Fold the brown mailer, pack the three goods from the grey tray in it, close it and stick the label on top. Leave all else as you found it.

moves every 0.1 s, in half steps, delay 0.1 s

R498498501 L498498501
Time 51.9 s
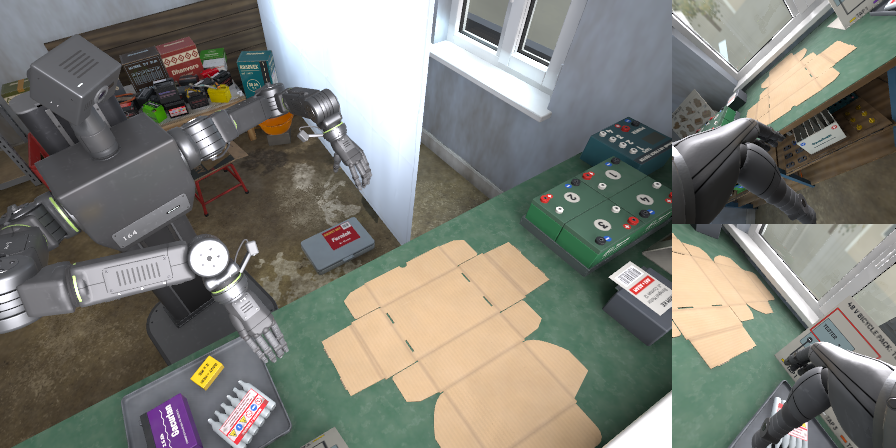C549 R451674335500600500569500428081t513490603i518589604m503590605r489590602l476588586e364617326 L491681450500600500431500572080t513510603i518411604m503410605r489410602l476412586e434663523

R498496501 L498494501
R498488501e503490501 L498488501e502488499
R496476501e500478500 L497476499e500476500
R496462499e502464499 L496462499e500462500
R496452499e502454499 L496450501e500454500
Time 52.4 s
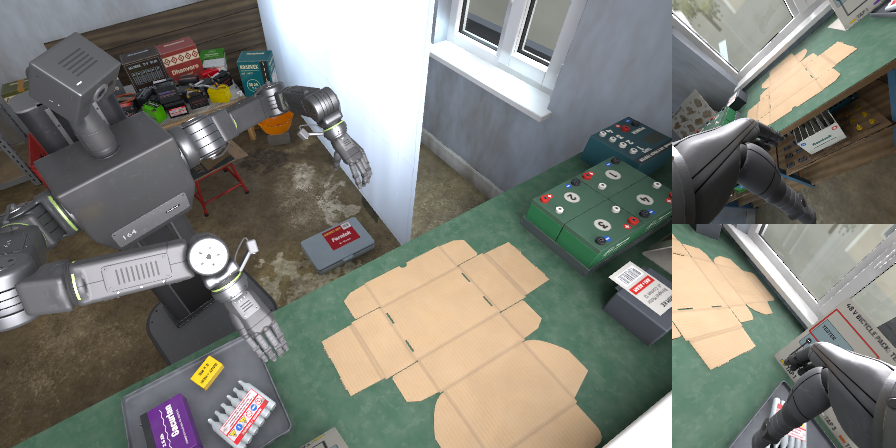C549 R451672335500600500569500428081t513490603i518589604m503590605r489590602l476588586e364615326 L492679450500600500431500572080t513510603i518411604m503410605r489410602l476412586e434661523

R497442499e501446502 L496440501e502446499
R498436501e501444502 L498436501e506446498
R498440501e501448502 L497440499e504446499
R498444501e501450502 L497446499e502448499
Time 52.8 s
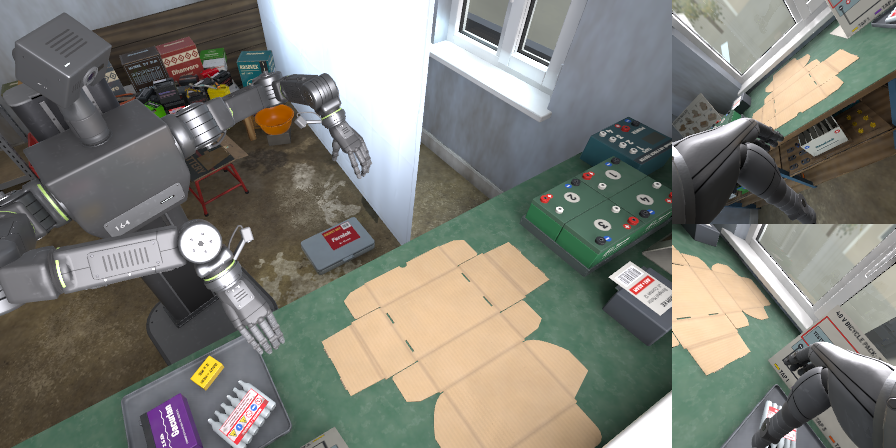C549 R451662335500600500569500428081t513490603i518589604m503590605r489590602l476588586e363606326 L491669450500600500431500572080t513510603i518411604m503410605r489410602l476412586e434652523

R496448501e501452502 L498448501e502450499
R496452501e503454501 L498450501e502454499
R496454501e502456499 L496454501e500454500
R497452499e502454499 L496452499e500452500
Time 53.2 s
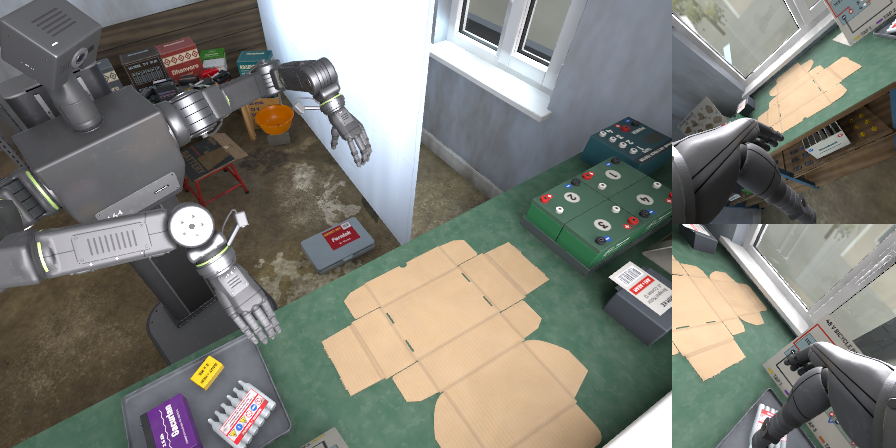C549 R451653335500600500569500428081t513490603i518589604m503590605r489590602l476588586e363597327 L492659450500600500431500572080t513510603i518411604m503410605r489410602l476412586e435643523

R497450499e502452499 L496450499e502450499
R497448499e503450501 L497446499e502448499
R496448501e503450501 L498448501e502448499
R496448501e503450501 L498448501e502448499
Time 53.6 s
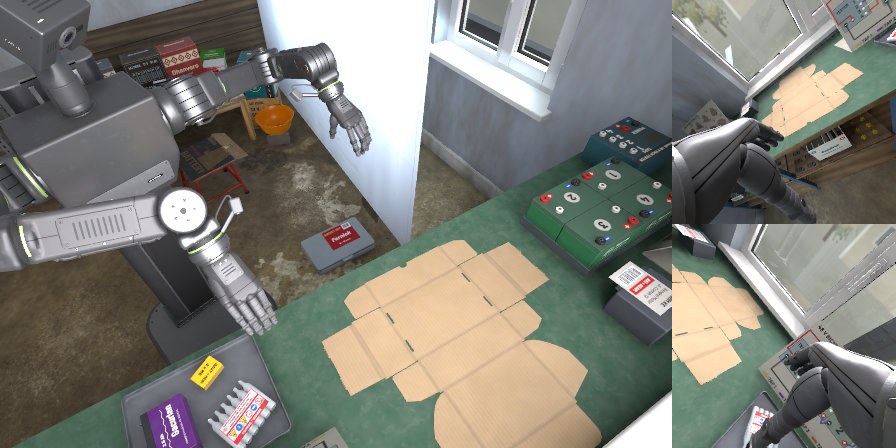C549 R451644335500600500569500428081t513490603i518589604m503590605r489590602l476588586e363588326 L491650450500600500431500572080t513510603i518411604m503410605r489410602l476412586e435634523

R496450501e503452501 L496450501e500450500
R497450499e503452501 L496450501e502450499
R497452499e503454501 L496450499e502452499
R496452501e502454499 L497452499e502452499
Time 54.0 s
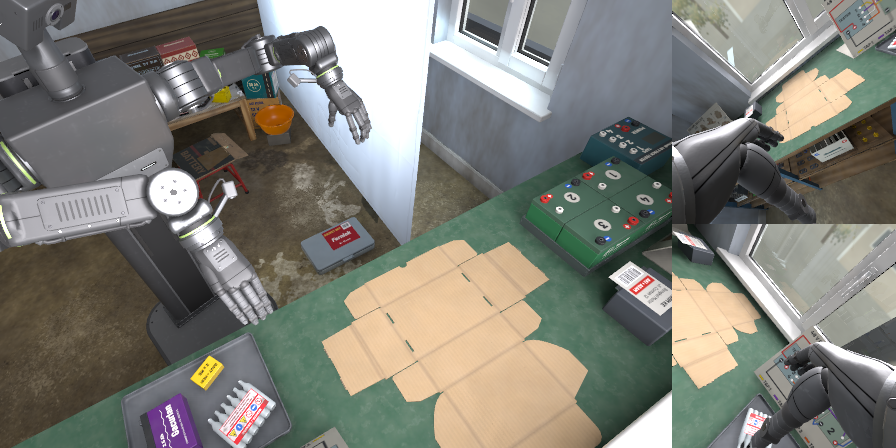C549 R451635335500600500569500428081t513490603i518589604m503590605r489590602l476588586e363579327 L491641450500600500431500572080t513510603i518411604m503410605r489410602l476412586e435625523

R496452501e502454499 L497450499e500450500
R496454501e502452499 L498454501e498450501
R497462499e504456499 L496460501e496452501
R497472499e504468501 L496472501e496464501
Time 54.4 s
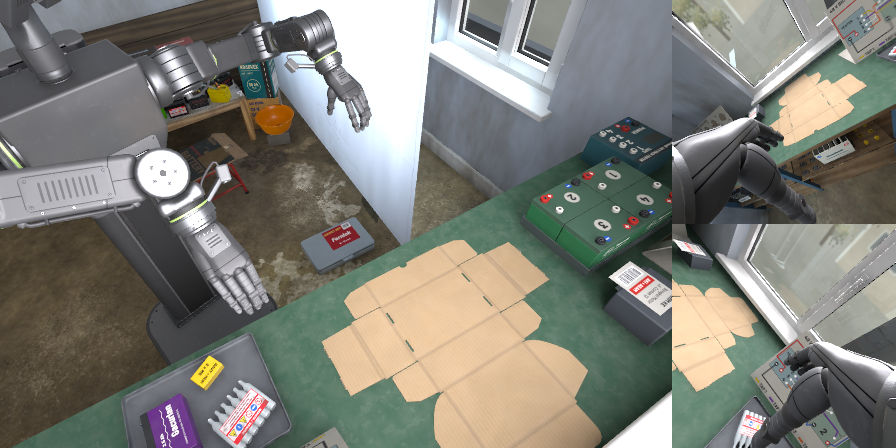C549 R451626335500600500569500428081t513490603i518589604m503590605r489590602l476588586e363570326 L491633450500600500431500572080t513510603i518411604m503410605r489410602l476412586e434616523

hold
R496494501
hold
hold
hold
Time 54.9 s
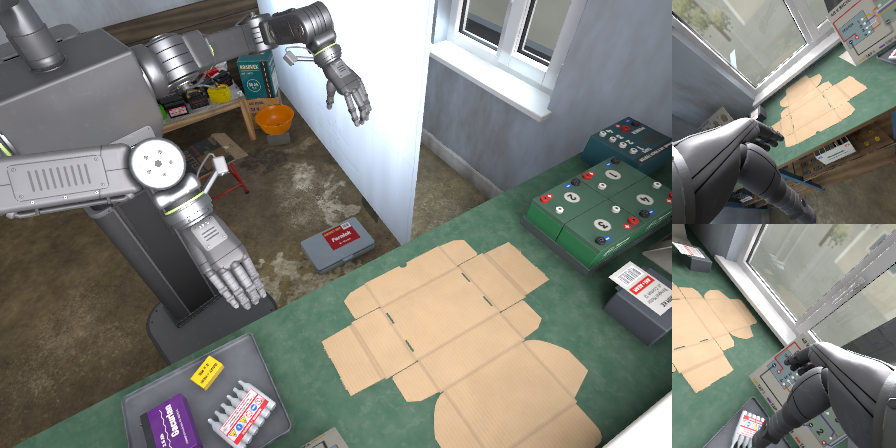C549 R451623335500600500569500428081t513490603i518589604m503590605r489590602l476588586e364566326 L491630450500600500431500572080t513510603i518411604m503410605r489410602l476412586e434612523

B501502500
B506509498
B513518496
B519528495
B524537494
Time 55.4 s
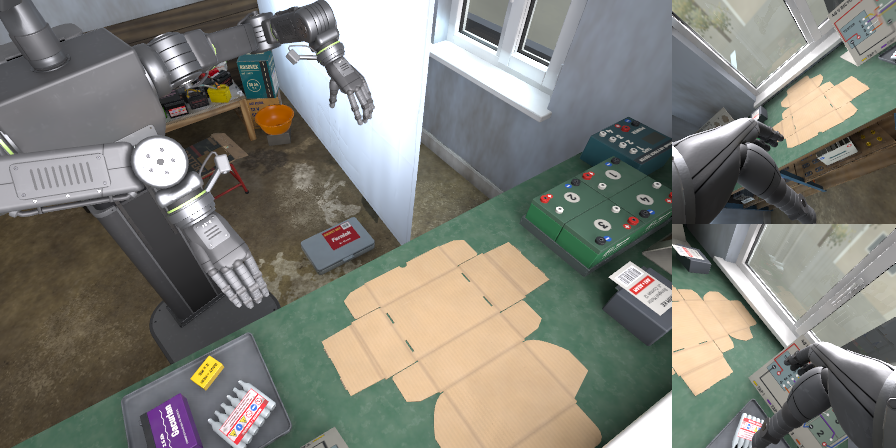C549 R454623335500600500569500427081t513490603i518589604m503590605r489590602l476588586e368566327 L495629450500600500431500573080t513510603i518411604m503410605r489410602l476412586e439612524

B529544492
B533548491
B535552490
B537554489
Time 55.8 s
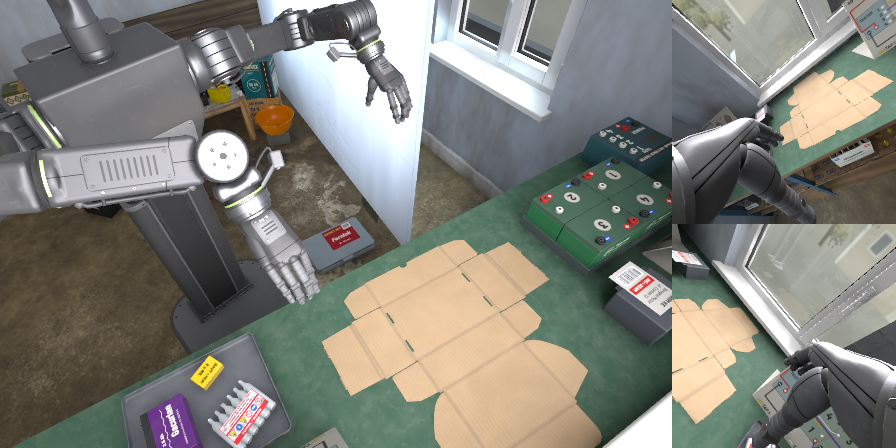C549 R474623337500600500567500426081t513490603i518589604m503590605r489590602l476588586e387566330 L518630451500600500433500574080t513510603i518411604m503410605r489410602l476412586e463612525

B537554489
B535552490
B533549491
B529543492
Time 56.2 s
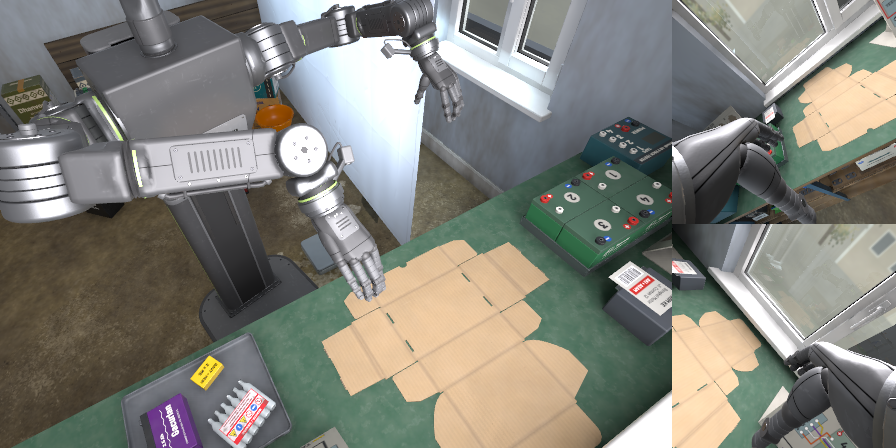C549 R500623337500600500565500424081t513490603i518589604m503590605r489590602l476588586e411566334 L547630449499600500436499576080t513510603i518411604m503410605r489410602l476412586e493612526

B524536494
B519528495
B513519496
B506509498
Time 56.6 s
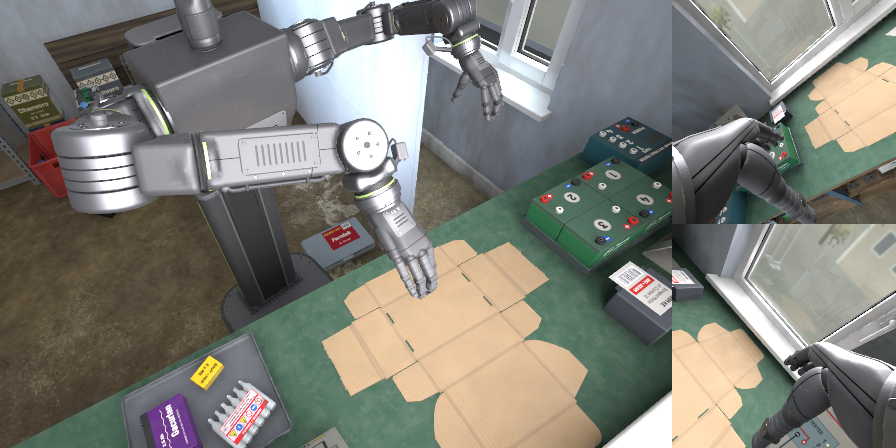C549 R517623337500600500563500422081t513490603i518589604m503590605r489590602l476588586e428566335 L566630449499600500437500578080t513510603i518411604m503410605r489410602l476412586e514612526

hold
hold
hold
hold
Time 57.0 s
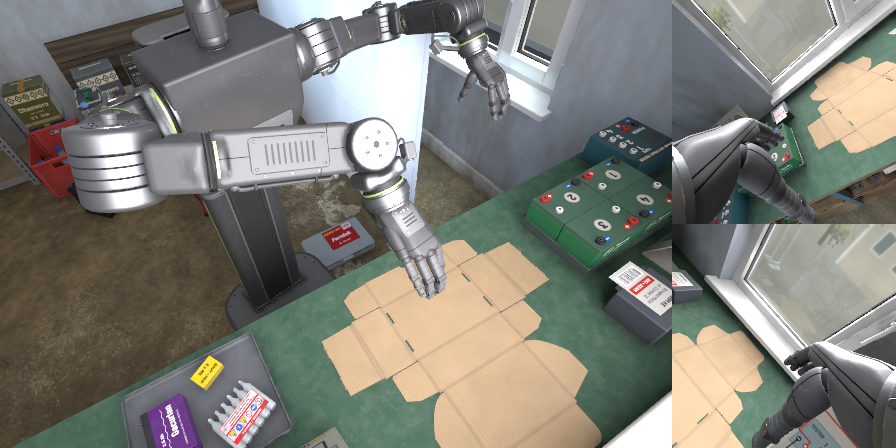C549 R518623337500600500563500422081t513490603i518589604m503590605r489590602l476588586e430566335 L568629448500600500437500578080t513510603i518411604m503410605r489410602l476412586e517612526

hold
hold
hold
L494496500
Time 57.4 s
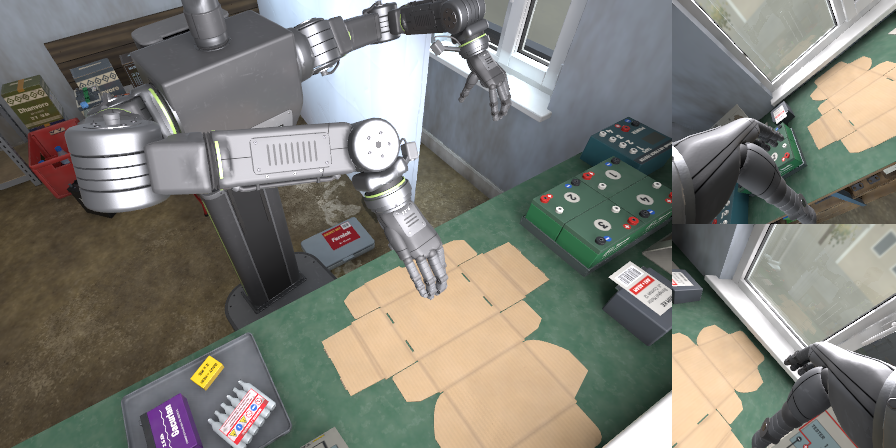C549 R519623337500600500563500422081t513490603i518589604m503590605r489590602l476588586e431566336 L569630448499600500437500578080t513510603i518411604m503410605r489410602l476412586e517612526

hold
hold
hold
hold
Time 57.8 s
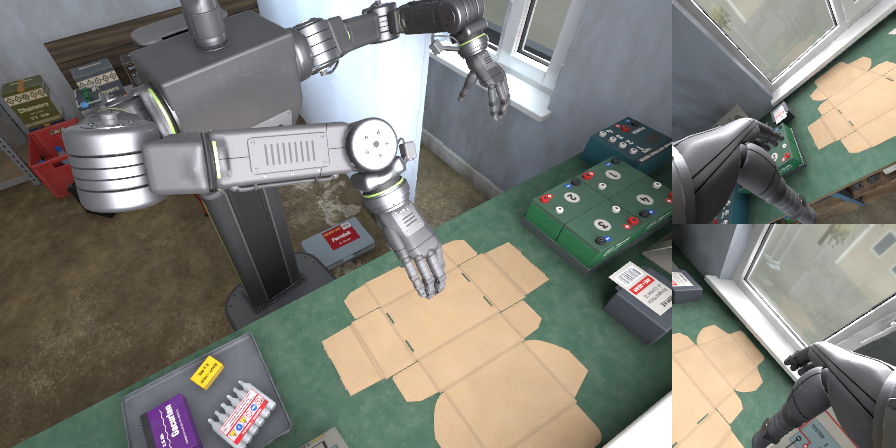C549 R519623337500600500563500422081t513490603i518589604m503590605r489590602l476588586e431566336 L569630448500600500437500578080t513510603i518411604m503410605r489410602l476412586e518612526

L498500501
L505506503498498501500e503510495
L513516502495496504500e502520493
L524528503492494507500e503530489
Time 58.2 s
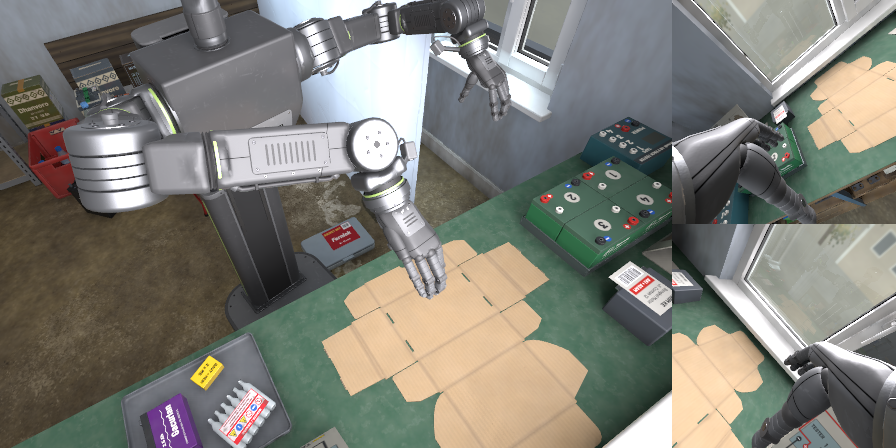C549 R519623337500600500563500422081t513490603i518589604m503590605r489590602l476588586e431566336 L569630448499600500437500578080t513510603i518411604m503410605r489410602l476412586e518612526

L530540501490492509500e505538484
L534554496489492512500e507548477
L538566488489492512500e510556470
L539578477488492514500e515562460
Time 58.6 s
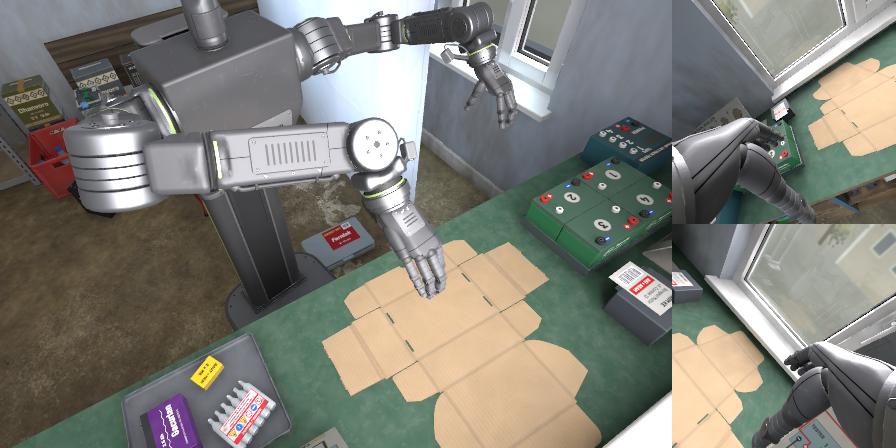C549 R519623337500600500563500422081t513490603i518589604m503590605r489590602l476588586e431566336 L574637448494600494434500575080t513510603i518411604m503410605r489410602l476412586e518619523

L537590463490494514500e518566450
L532600446490498516500e525568438
L527606425492504515500e529566426
L521606406495508512500e536560414
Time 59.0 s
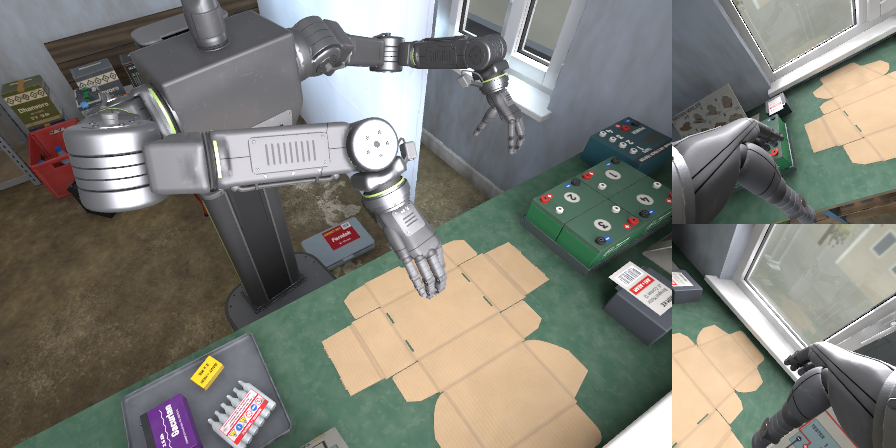C549 R519623337500600500563500422081t513490603i518589604m503590605r489590602l476588586e431566336 L581653442484598487431498573080t513510603i518411604m503410605r489410602l476412586e521630515

L511600388499514509500e539552404
L505592375502518506500
L501578368506522500500
L499564366509524495500e547514387
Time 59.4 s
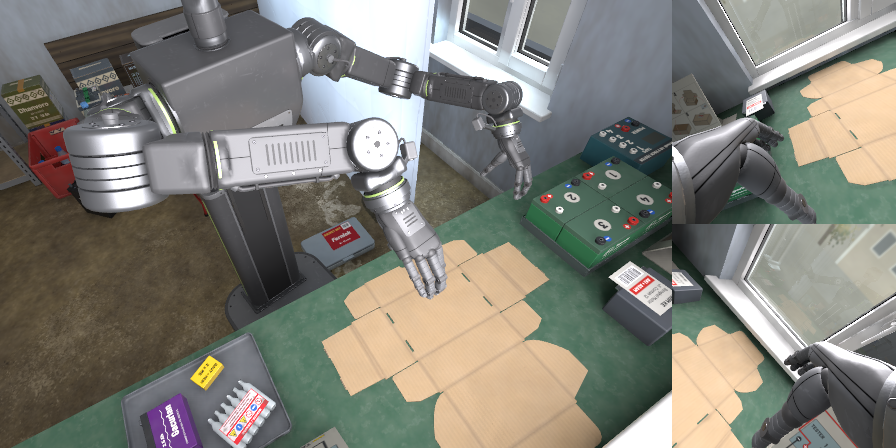C549 R519623337500600500563500422081t513490603i518589604m503590605r489590602l476588586e431566336 L585672423475596488438493578080t513510603i518411604m503410605r489410602l476412586e529640498

L499548368511526488500e547498389
L503532380516526483500e545484394
L509516393516526478500e542474399
L513502408518524476500e537466409
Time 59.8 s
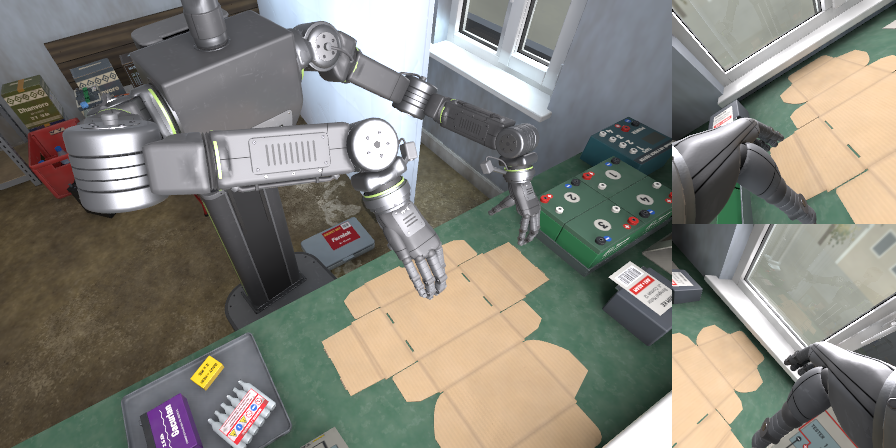C549 R519623337500600500563500422081t513490603i518589604m503590605r489590602l476588586e431566336 L585683400477597500451489586080t513510603i518411604m503410605r489410602l476412586e537640478

L518492423517522474500e533462419
L525484440517518474500e526460429
L526480454516516476500e521462439
L525478467512512479500e516466451
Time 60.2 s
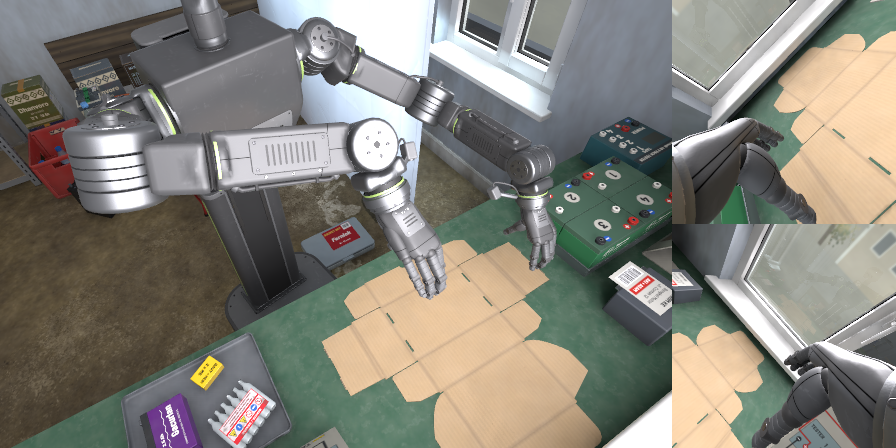C549 R519623337500600500563500422081t513490603i518589604m503590605r489590602l476588586e431566336 L589683385492599513462485591080t513510603i518411604m503410605r489410602l476412586e543634463

L520480475509508482500e512472465
L512484486507504487500
L505490494
hold
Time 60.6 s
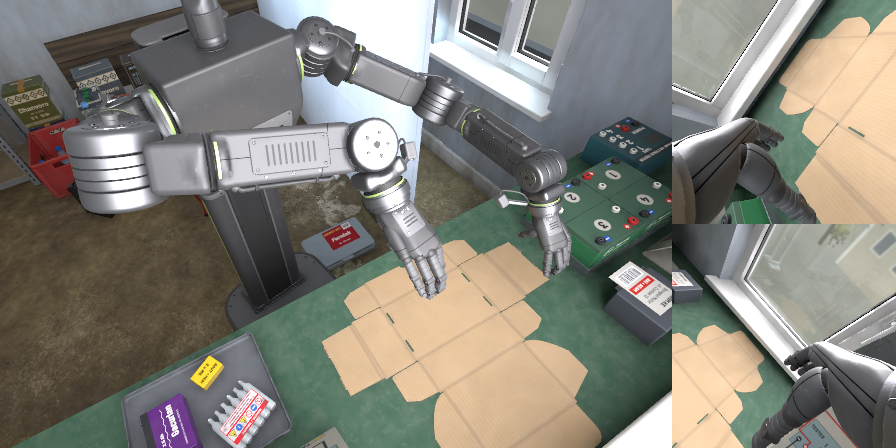C549 R519623337500600500563500422081t513490603i518589604m503590605r489590602l476588586e431566336 L594680380504598520465482592080t513510603i518411604m503410605r489410602l476412586e546628457

hold
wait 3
L494496502
hold
hold
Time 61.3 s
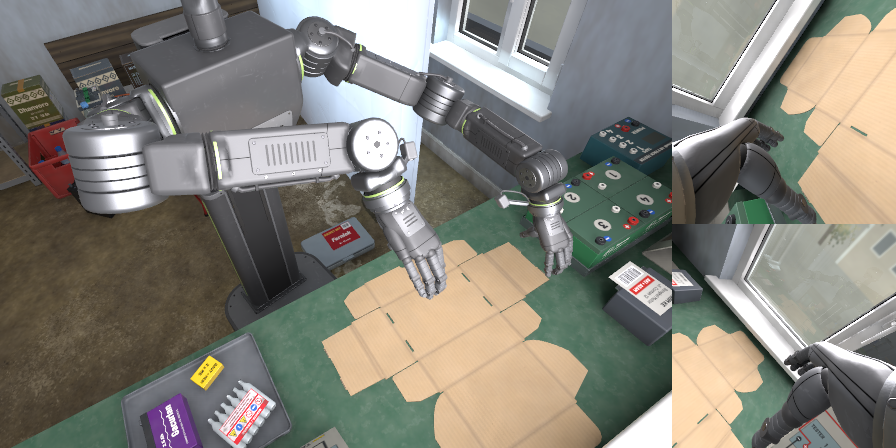C549 R519623337500600500563500422081t513490603i518589604m503590605r489590602l476588586e431566336 L594679380505598521465482592080t513510603i518411604m503410605r489410602l476412586e546628456

hold
hold
R497502505504500499500
R502512520515502495500
R512528546536506489500e506522494
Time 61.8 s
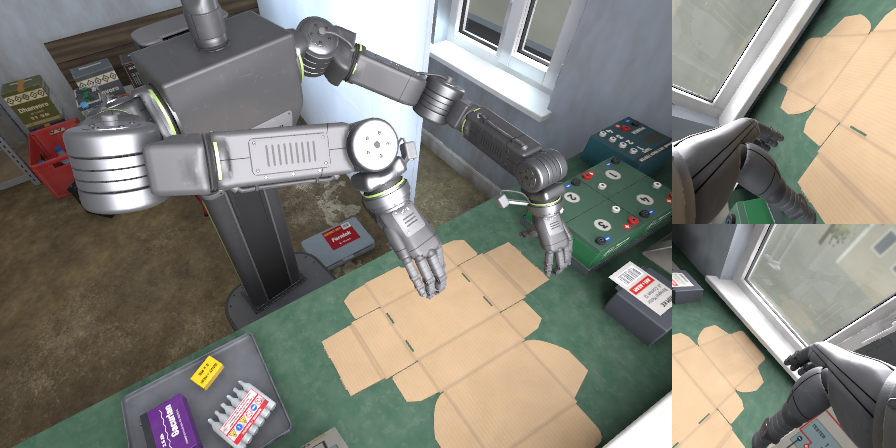C549 R519624338500600502563501422081t513490603i518589604m503590605r489590602l476588586e431566336 L594679381505598521465482592080t513510603i518411604m503410605r489410602l476412586e546628457

R522542579563514481500e507534489
R532546611590524474500e510548486
R539538639617536472500e509564482
R547516653645552474500e509582481
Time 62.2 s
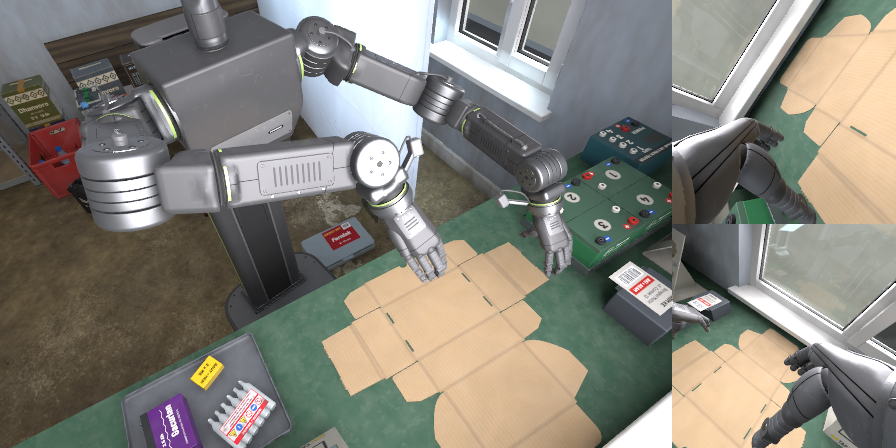C549 R524631355514590541556527422081t513490603i518589604m503590605r489590602l476588586e432571334 L594679380505598521465482592080t513510603i518411604m503410605r489410602l476412586e546628457

R554486647669568479500e504596480
R563452617691586489500e499608482
R569434562708602503500e493618485
R570438491723614517500e491632492
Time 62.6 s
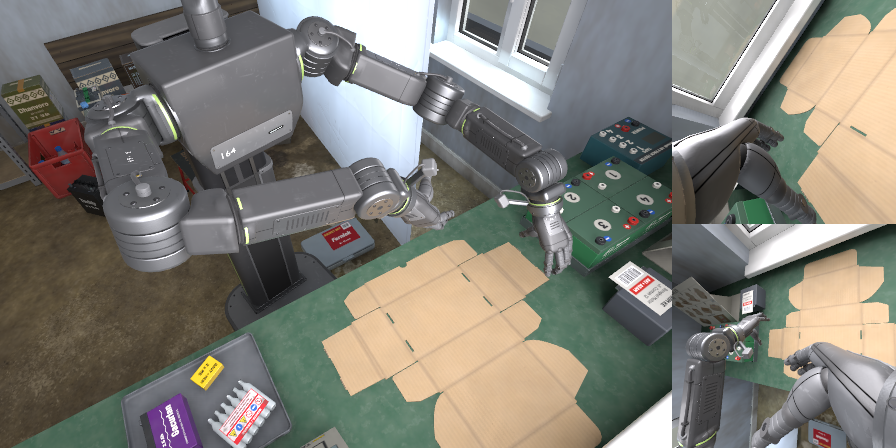C549 R537625381553511584535587466081t513490603i518589604m503590605r489590602l476588586e433586331 L594679381505598521465482592080t513510603i518411604m503410605r489410602l476412586e546628457

R561474420735620530500 L497496499
R541532362743626540500
R511588331741626543500
R477620329733626537500e467622521
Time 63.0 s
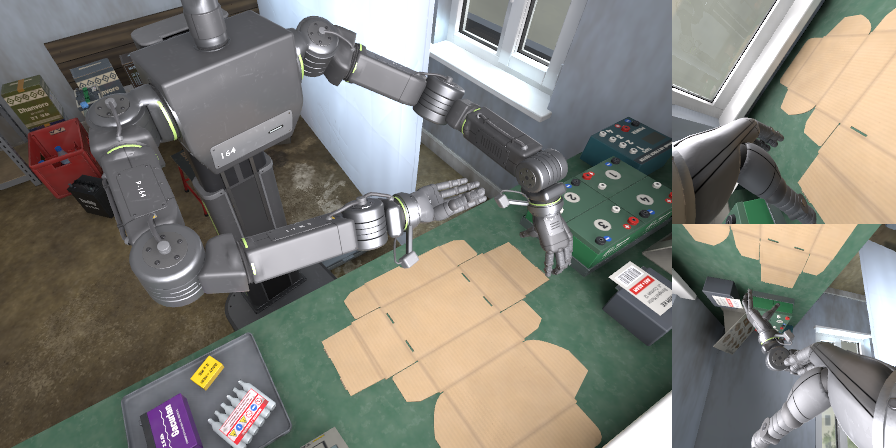C549 R549621363592463487535561572081t513490603i518589604m503590605r489590602l476588586e431608330 L594679380505598521465482592080t513510603i518411604m503410605r489410602l476412586e546628456

R445638348720626528500e466610525
R413650374705628520500e466592525
R385660397686630520500e462570518
R364652419661624526500e455550510 L496498501
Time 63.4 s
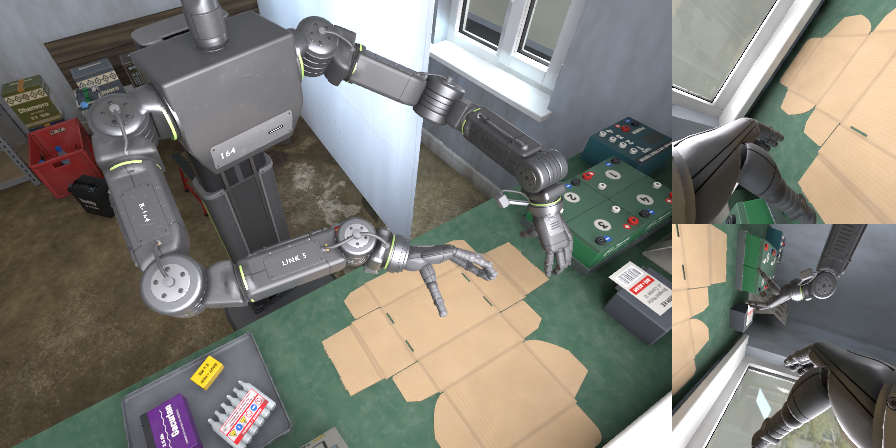C549 R538648334550551429587474543081t513490603i518589604m503590605r489590602l476588586e425627334 L594679380505598521465482592080t513510603i518411604m503410605r489410602l476412586e546628456

R359632443635610530500e454534502
R367604468610594531500e458522498
R384578490589580529500e466516498
R404554502568564525500e472510498
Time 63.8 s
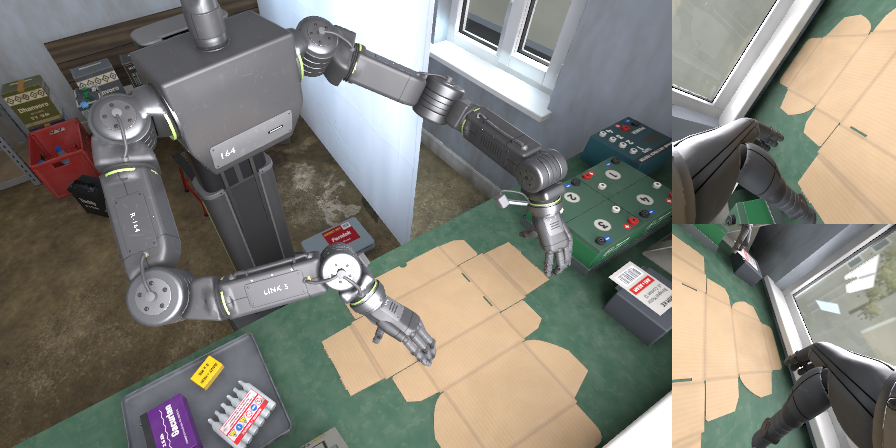C549 R513673326502597478591489461081t513490603i518589604m503590605r489590602l476588586e416635335 L594679380505598521465482592080t513510603i518411604m503410605r489410602l476412586e546628457

R427534508550548520500e480506498
R452520507531530513500
R474508504517514507500
R490502501506506505500
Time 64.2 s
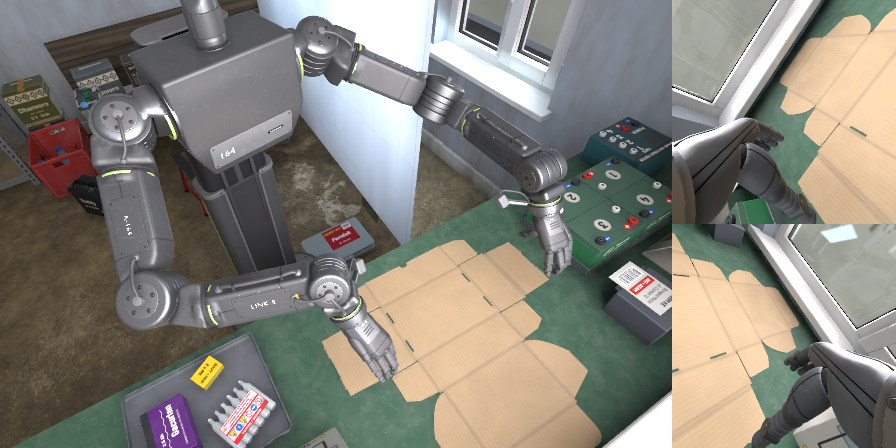C549 R500680328489599508577514438081t513490603i518589604m503590605r489590602l476588586e411637334 L594679380505598521465482592080t513510603i518411604m503410605r489410602l476412586e546628457

hold
hold
hold
hold
hold
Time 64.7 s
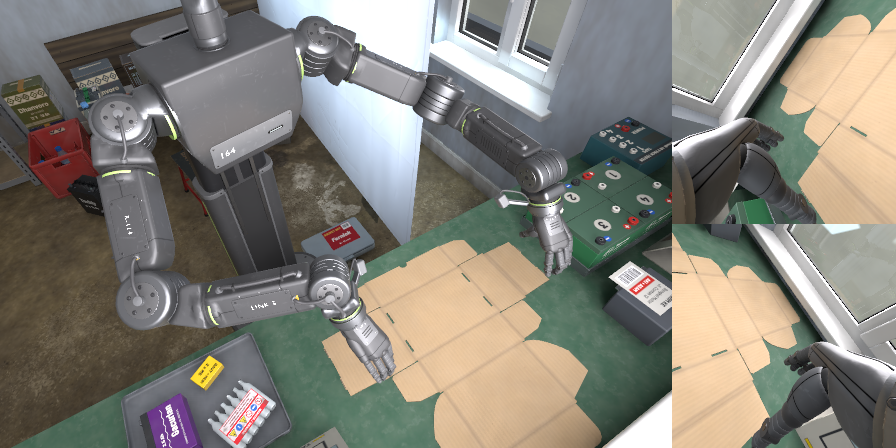C549 R500680328488599510576516436081t513490603i518589604m503590605r489590602l476588586e411637334 L594679380505598521465482592080t513510603i518411604m503410605r489410602l476412586e546628457

R496498501
R494496502
hold
R496498501
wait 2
R498538501502498499500e501496497 L496534501499500498500
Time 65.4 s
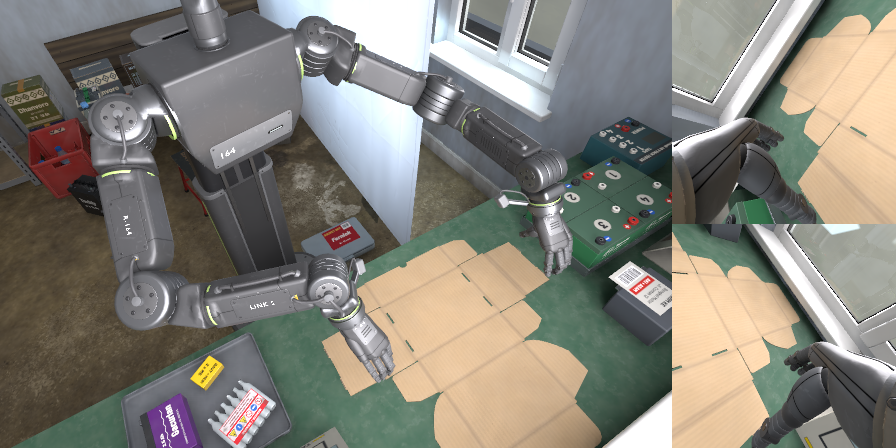C549 R500680328488599510576516437081t513490603i518589604m503590605r489590602l476588586e411637334 L594679380505598521465482592080t513510603i518411604m503410605r489410602l476412586e546628457

R498576501502496499500e501506504 L496572501
R497602499e502520514 L496602501501502497500
R497602499499496498500 L496604501501502496500
R496590501499496498500 L494590502
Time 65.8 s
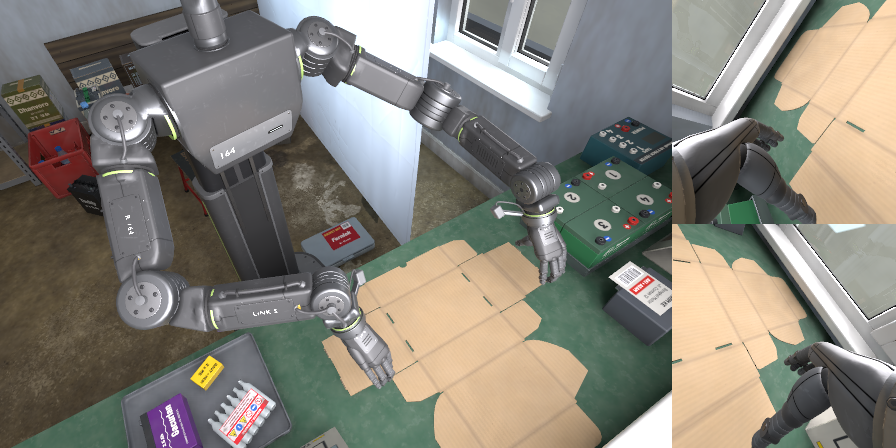C549 R500690328487599511577516438081t513490603i518589604m503590605r489590602l476588586e411638335 L594690380506598521465482592080t513510603i518411604m503410605r489410602l476412586e544632454

R494574502 L495572504501500496500
R495556504499498498500 L495552504
R497540503 L497536503
R498522501 L496520501
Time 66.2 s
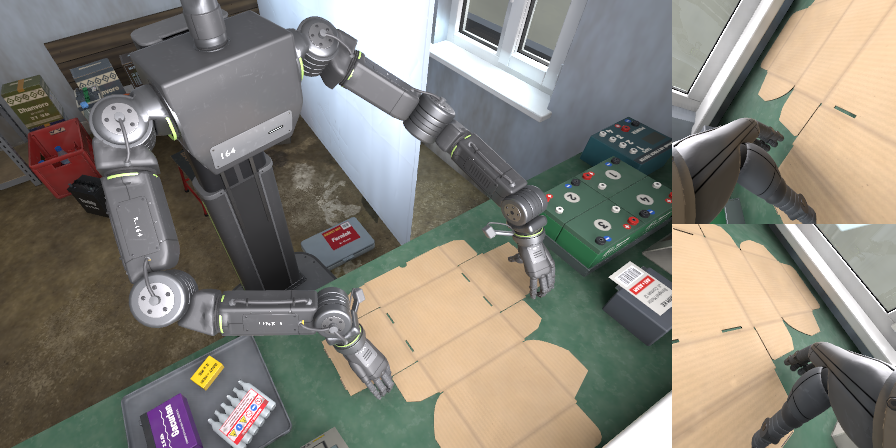C549 R499705328488599510578516439081t513490603i518589604m503590605r489590602l476588586e412643339 L594705381508597521465482592080t513510603i518411604m503410605r489410602l476412586e540637450

hold
R496504501
R496504501
hold
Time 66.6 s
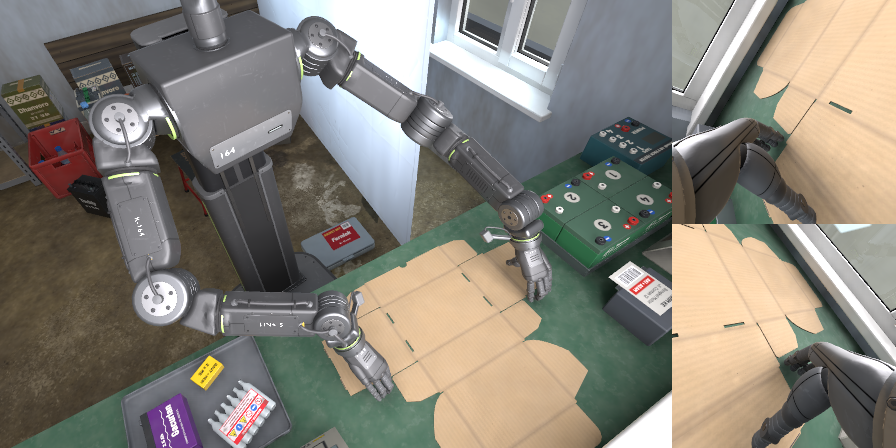C549 R500707328489599510578515439081t513490603i518589604m503589605r489590602l476588586e412644340 L593707381508597521465483592080t513510603i518411604m503410605r489410602l476412586e539637449

hold
Rm500501501
L498500501
L498502501
L498504501
hold
Rm500501500
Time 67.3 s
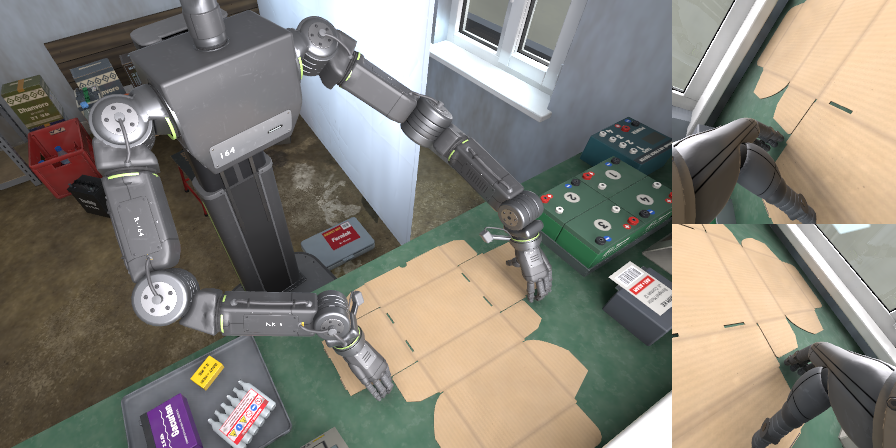C549 R500707328489599509578514439081t513490603i518589604m503589605r489590602l476588586e412644340 L593707381508597521465483592080t513510603i518411604m503411605r489410602l476412586e539637448

hold
hold
R493502511 L495500510
R486500521 L488498521m500499500
R475500535m501501501 L478498532
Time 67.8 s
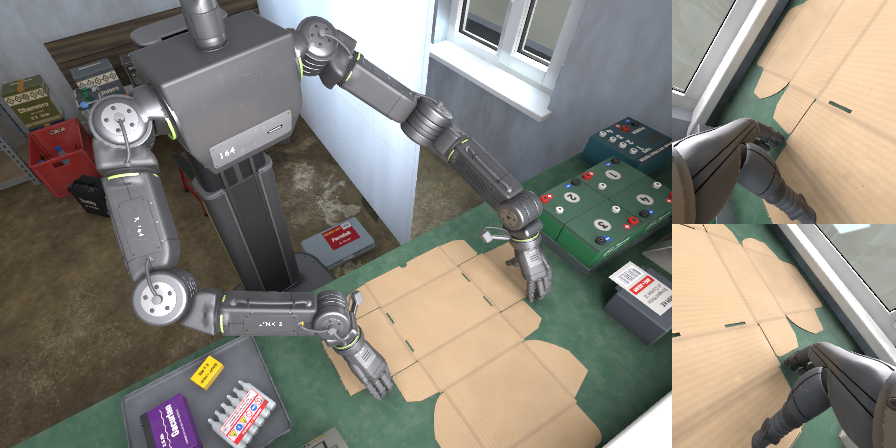C549 R499707329489599509578514439081t513490603i518589604m503592605r489590602l476588586e412644340 L593707381508597521465483592080t513510603i518411604m503409605r489410602l476412586e539638449

R465500544m501498501 L471498540
R456500553m501496501 L463498549m501501501
R447500560 L456498553
R445500565m500496501 L453500557
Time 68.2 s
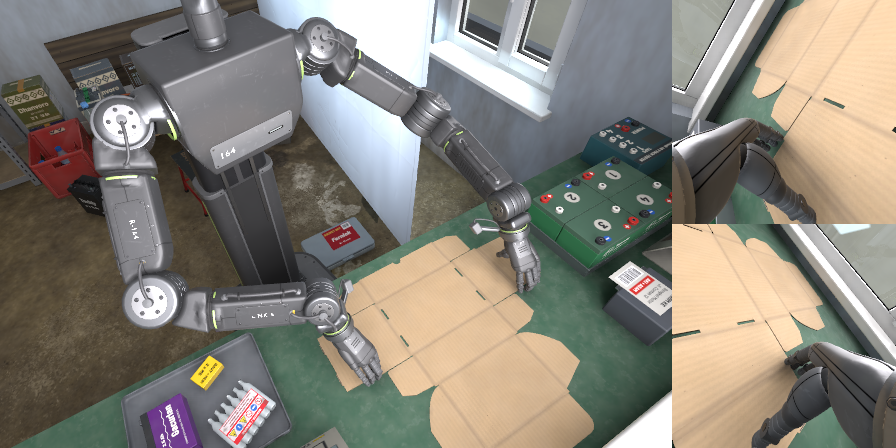C549 R493707337489599509578514439081t513490603i518590604m503592605r489590602l476588586e406646340 L588707388509597521465483592080t513510603i518410604m504409605r489410602l476412586e540639460

R445500565m500496501 L451500559m500501500
R445502565 L452500561
R449502564 L452500561
R464500545m500497500 L450500562e499476565
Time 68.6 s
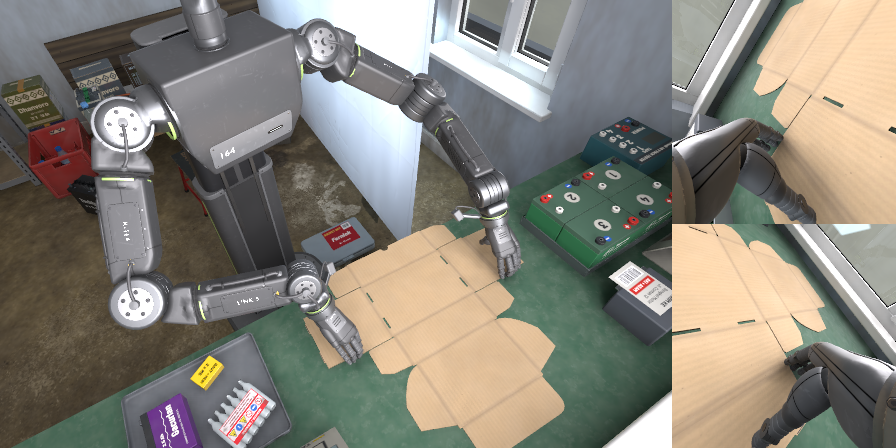C549 R484707348489599509578514439081t513490603i518589604m503590606r489590602l476588586e398649342 L580707399509597521465483592080t513510603i518410604m504410605r489410602l476412586e540638474

R477500526 L449500560i500502501
R475500529 L451500559
R463500543 L453500558i501502501
R456500553m501499500 L457500551
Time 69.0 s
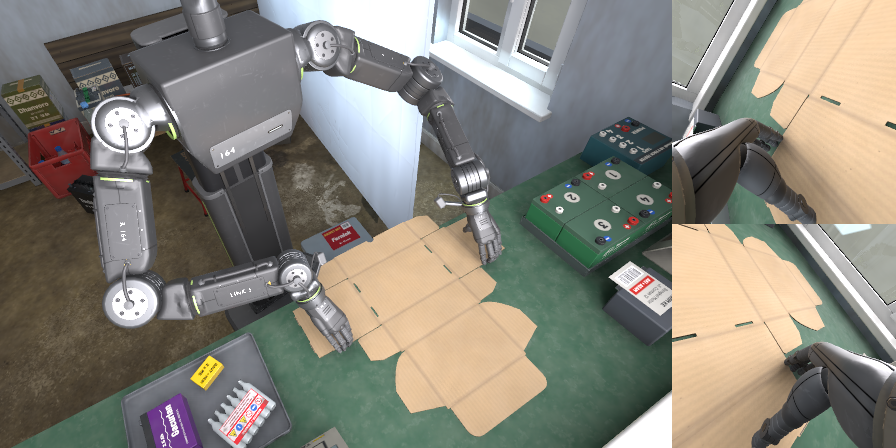C549 R479707354489599510578515439081t513490603i518589604m503588605r489590602l476588586e393650343 L572707410509597521465483592080t513510603i517410604m504410605r489410602l476412586e539633487

R457500551 L463500543
R463500543m501500500 L469500537
R469502537 L474502531
R480502525 L484500522
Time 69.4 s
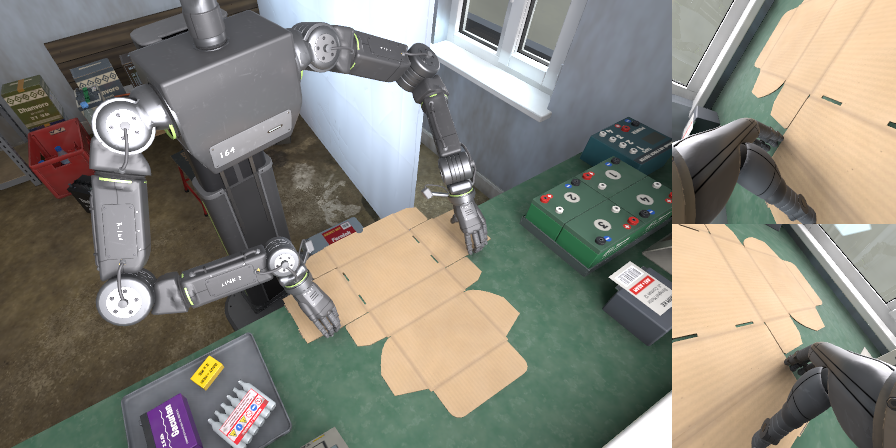C549 R472707363489599510578515439081t513489603i518589604m504589605r489590602l476588586e388652345 L565707417509597521465483592080t513510603i518411604m504410605r489410602l476412586e538628495

R490500509 L492500509
R502494493e507492489 L502494493
R509482481 L509482481
R510458478m499500500 L509458481
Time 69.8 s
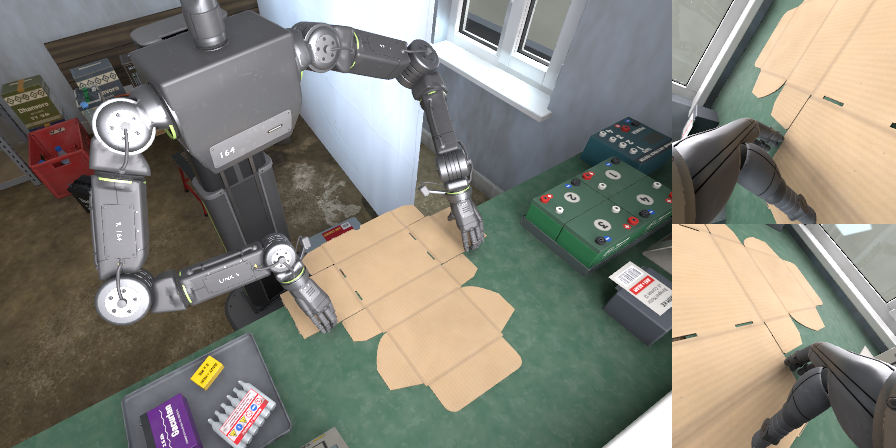C549 R471707364488599510578515439081t513489603i518589604m504589605r489590602l476588586e387653346 L564707418508597521465483592080t513510603i518412605m504410605r489410602l476412586e538627496

R506440486m499501500 L506438486i500499500
R502448493 L500448494
L499470496
L498490501
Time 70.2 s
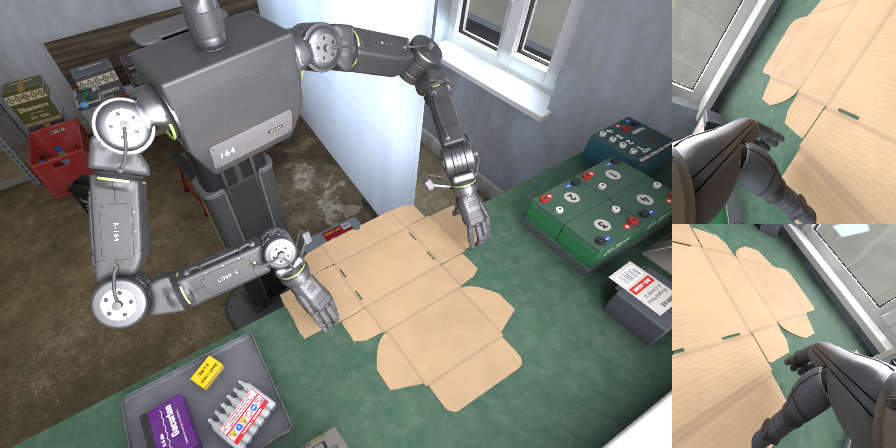C549 R472698362488599510578515439081t513489603i518589604m503589605r489590602l476588586e388650343 L566698416508597521465483592080t513510603i518412605m504410605r489410602l476412586e540624496

hold
hold
hold
Rt500494498i501508496m500494500r500494500l500495503
Rt501487494i502509496m500482501r500487502l500488505
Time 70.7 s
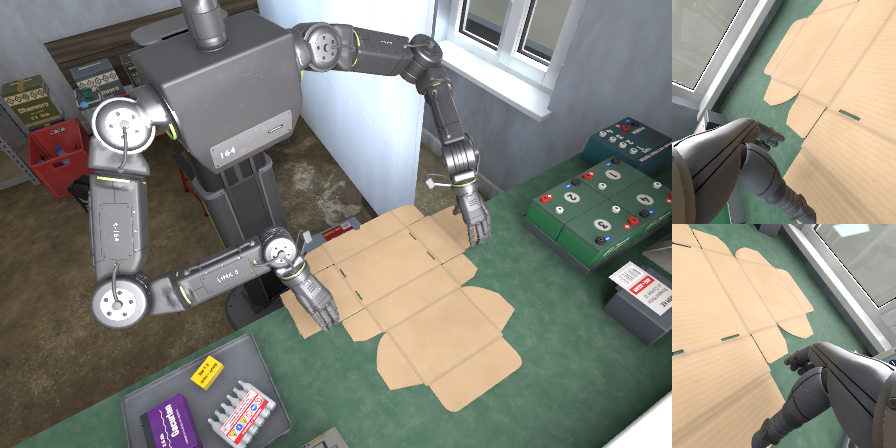C549 R472698362488599510578516440081t513489603i518589604m503589605r489590602l476588586e388650343 L566698416508597521465483592080t513510603i518412605m504410605r489410602l476412586e540624496

Rt502485493m500482501r499482502l497485506
Ri502507496m499487501r497482501l497483505
Ri501507496m500482497r499482499l498483503
Ri501507496m501483496r500482497l501484501
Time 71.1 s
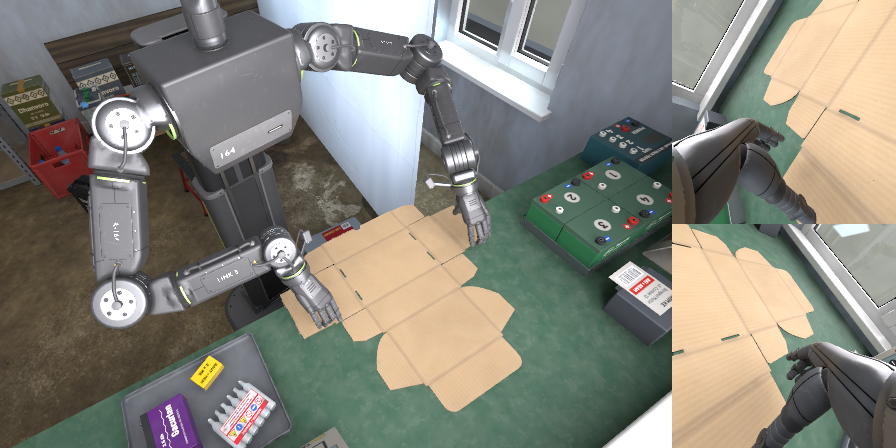C549 R472698362488599510578516440081t514477598i520598601m503571606r488571604l474572592e388650343 L566698416508597521465483592080t513510603i518412605m504410605r489410602l476412586e540624496

Ri501507496m501483495r502483496l504485499
Ri501507495m501484493r502484494l505485498
Ri501506495m500485492r502485493l505486496
Ri501506495m500486491r502486492l505486495
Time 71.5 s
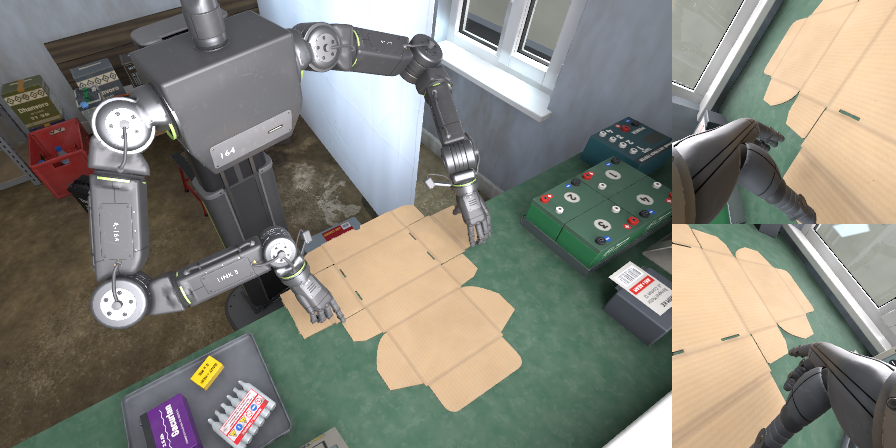C549 R472698362488599510578516440081t515477598i521605596m504549600r489549599l477551593e388650343 L566698416508597521465483592080t513510603i518412605m504410605r489410602l476412586e540624496

Ri501506495m500488490r502487490l505487494
Ri501506495m500489489r502488489l505488492
Ri500506495m500490488r502489489l505489491
Ri500506494m501491487r501490488l504492492 Lt511496501
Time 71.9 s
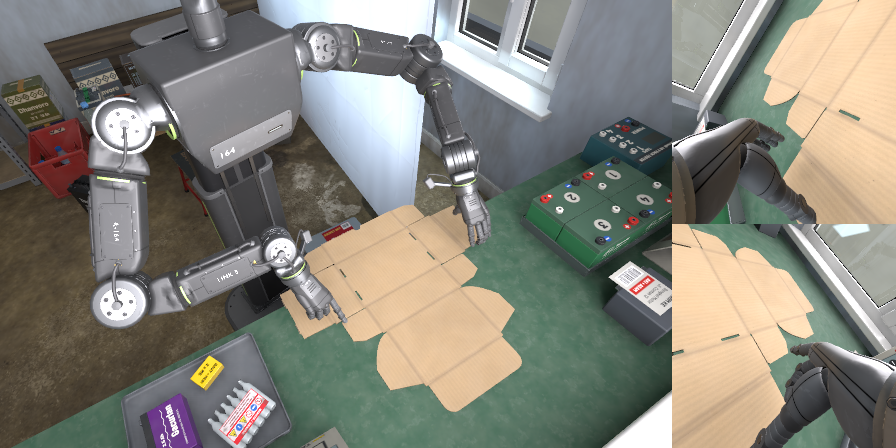C549 R472698362488599510578516440081t515477598i522609593m504532588r492531587l483533585e388650343 L566698416508597521465483592080t513510603i518412605m504410605r489410602l476412586e540624496

Ri500506494m501494488r501492487l503494493 Lt521484500
Ri501506494m500497491r500495489l503497494 Lt520474501
Ri501506494m500500493r500498491l502498495 Lt514469498
Ri501505494m500501494r500500493l502499496 Lt509478498
